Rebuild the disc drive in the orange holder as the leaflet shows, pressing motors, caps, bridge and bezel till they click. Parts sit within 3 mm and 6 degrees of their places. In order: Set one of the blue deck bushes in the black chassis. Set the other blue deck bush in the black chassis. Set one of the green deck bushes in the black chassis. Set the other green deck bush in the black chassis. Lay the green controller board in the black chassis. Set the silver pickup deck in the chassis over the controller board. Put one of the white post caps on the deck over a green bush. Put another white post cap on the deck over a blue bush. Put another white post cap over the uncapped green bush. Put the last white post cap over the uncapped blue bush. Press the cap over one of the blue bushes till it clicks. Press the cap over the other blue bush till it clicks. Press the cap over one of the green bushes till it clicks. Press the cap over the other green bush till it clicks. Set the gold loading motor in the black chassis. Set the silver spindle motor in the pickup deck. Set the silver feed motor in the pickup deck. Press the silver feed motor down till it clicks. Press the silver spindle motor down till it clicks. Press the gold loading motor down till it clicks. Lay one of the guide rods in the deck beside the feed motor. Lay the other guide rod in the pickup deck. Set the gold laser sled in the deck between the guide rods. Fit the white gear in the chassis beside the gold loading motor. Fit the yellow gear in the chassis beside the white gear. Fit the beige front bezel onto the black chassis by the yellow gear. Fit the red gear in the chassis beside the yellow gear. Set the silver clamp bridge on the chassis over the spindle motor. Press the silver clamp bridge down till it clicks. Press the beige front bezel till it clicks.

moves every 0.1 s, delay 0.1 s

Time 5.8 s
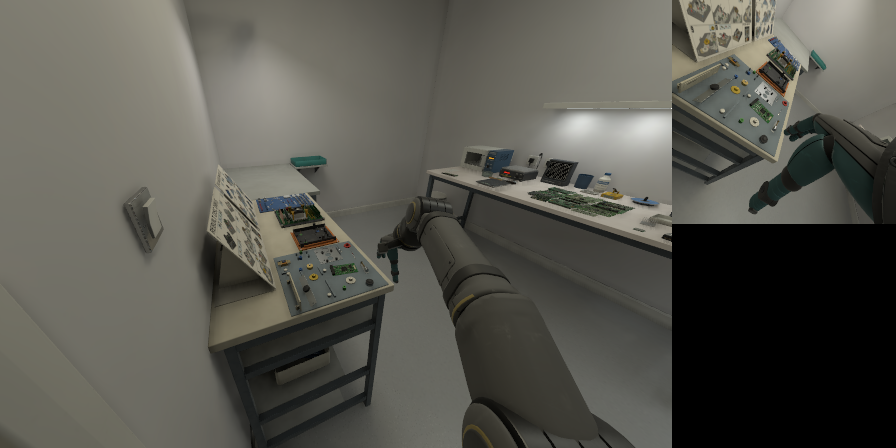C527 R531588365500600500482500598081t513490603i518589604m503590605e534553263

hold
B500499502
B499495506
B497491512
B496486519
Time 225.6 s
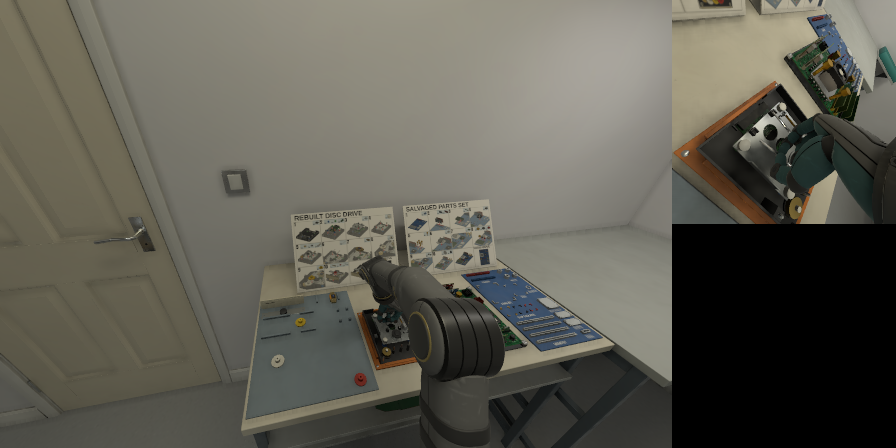C528 R536647367473595486594529518000t515533591i517544592m505532558e534563295

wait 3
R501500501501500500500
R501501503502501501500
R501502505503501501500
R501503506504502501500e504501501
R501503506504502500500
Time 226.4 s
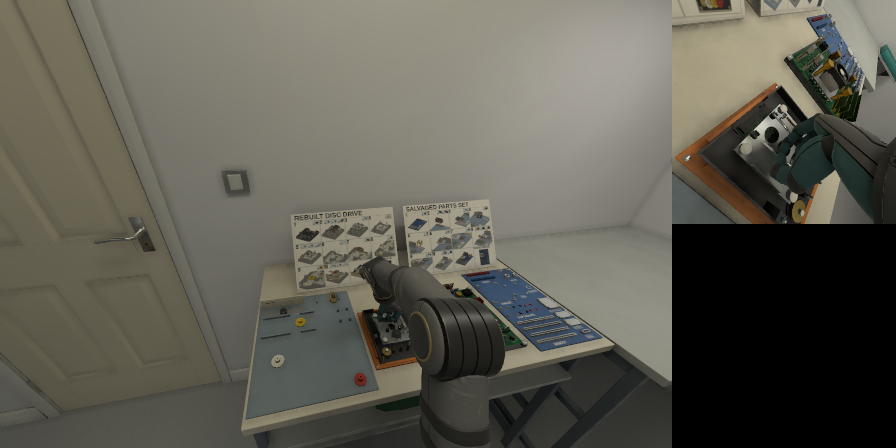C528 R536648369472595490594530518000t515533591i517544592m505532558e535563295

R501503506504502500500
R500503505503502501500
R500504503502501501500
R501505501
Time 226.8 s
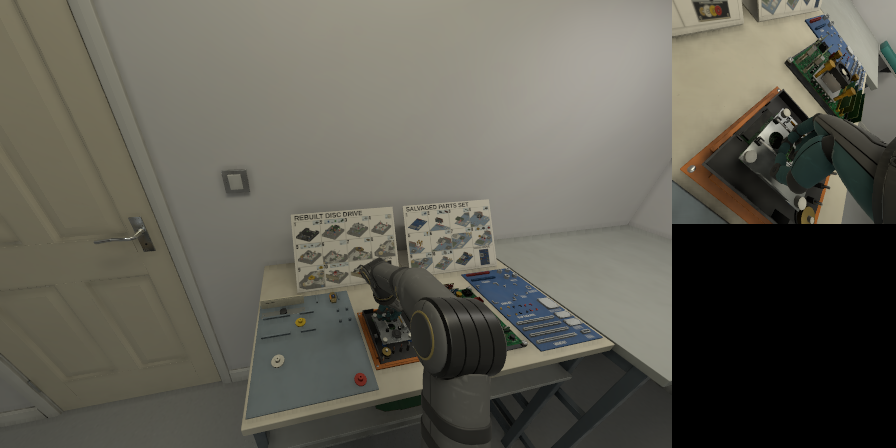C528 R536649371471596494594529517000t515533591i517544592m505532558e535564296

R501504500
R500503500
R500500500
hold
Rm500499501
hold
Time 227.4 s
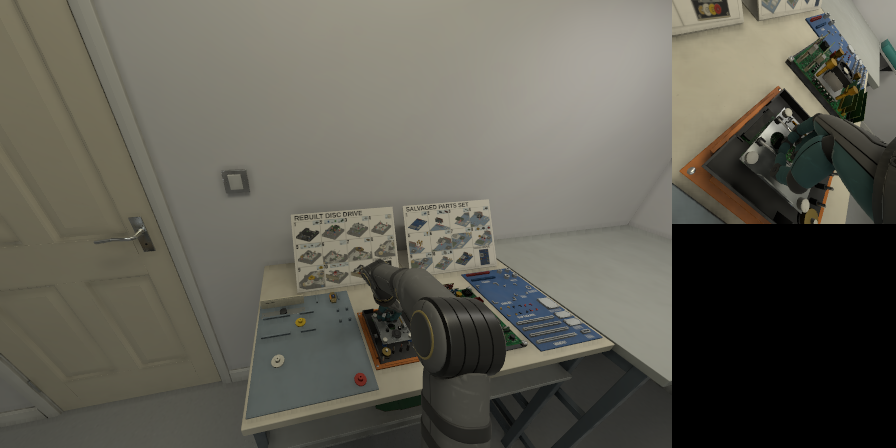C528 R536650371471596495594530517000t515533591i517544592m505531559e535564296

hold
Rm500499501
Rt500503499
R500498501
R500496500
R499493495
R498492490
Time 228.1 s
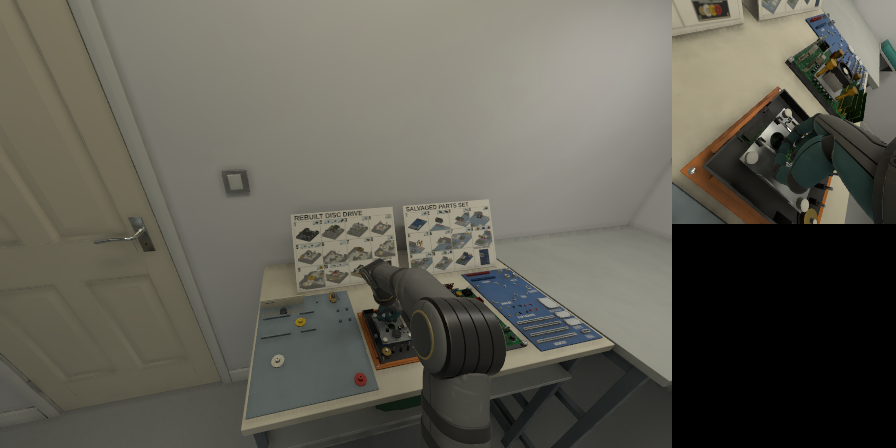C528 R536649371471596495594530517000t515533591i517544592m505531560e535563295

R499494491
R500497495
hold
hold
